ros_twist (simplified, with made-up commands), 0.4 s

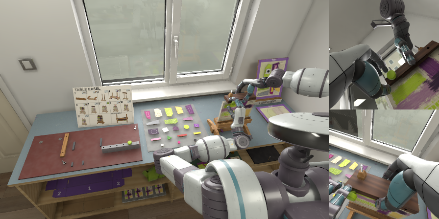R 796 -190 322, -5 34 -94, 99 14 0, 54, tips 21 15 153, 29 89 155, 6 89 154. L 722 -99 323, 99 15 -8, -10 16 -98, 36, tips 21 -29 153, 34 -86 154, 9 -86 154. Base. Camera -179 419 1112, 74 -8 -67, -9 -100 2

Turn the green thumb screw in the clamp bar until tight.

right_twist: {linear: {x: 0.000, y: 0.000, z: 0.000}, angular: {x: 0.00, y: 0.00, z: 0.00}}
right_gripper: {position: 0.039}
right_thumb: {thumb_x: 0.000, thumb_y: 0.000, thumb_z: 0.000}
right_index: {index_x: 0.000, index_y: 0.000, index_z: 0.000}
right_middle: {middle_x: 0.000, middle_y: 0.000, middle_z: 0.000}
left_twist: {linear: {x: -0.001, y: 0.003, z: -0.009}, angular: {x: 0.00, y: 0.00, z: 0.00}}
left_gripper: {position: 0.036}
left_thumb: {thumb_x: 0.000, thumb_y: 0.000, thumb_z: 0.000}
left_index: {index_x: 0.000, index_y: 0.000, index_z: 0.000}
left_middle: {middle_x: 0.000, middle_y: 0.000, middle_z: 0.000}
cmd_vel: {linear: {x: 0.000, y: 0.000}, angular: {z: 0.000}}
